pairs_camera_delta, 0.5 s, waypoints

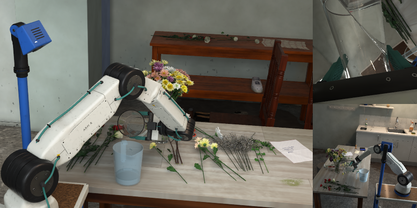R -94 89 2021, -93 -5 36, -9 99 -10, 89. Camera 1000, 3 -93 -37

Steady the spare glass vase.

position x=+8 y=+8 z=+15 rotation rx=-22.9 ry=+0.6 rz=+4.5 grip=-10
